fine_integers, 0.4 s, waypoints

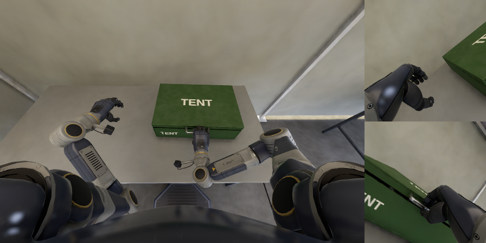R 405 -72 139, 70 -3 -71, 71 -2 70, 0, tips 16 41 123, 22 55 124, 4 55 124, -12 57 121, -28 57 109. L 461 308 247, 43 -6 -90, -89 13 -44, 50, tips 14 -14 124, 21 -79 125, 4 -80 125, -13 -80 122, -28 -81 109. Base. Head 0 57. Camera 103 1 718, 54 0 -84, 0 -100 0
40487,-7238,13893,17880,17323,7051,0,1551,4123,12305,2197,5455,12426,425,5492,12393,-1207,5749,12149,-2761,5700,10855,46059,30833,24663,-18393,21177,-4857,4983,1447,-1448,12402,2146,-7903,12530,385,-7958,12538,-1282,-7970,12188,-2804,-8112,10939,0,0,0,0,9959

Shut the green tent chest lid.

40287,-7238,12893,17817,17301,7161,0,1482,6203,11390,1994,4329,11959,446,5164,12244,-1185,5421,12008,-2804,5447,10795,45991,30833,24684,-18393,21173,-4858,5018,1467,-1509,12402,2141,-7836,12532,391,-7880,12534,-1279,-7989,12191,-2798,-8131,10936,14,30,2,30,9943
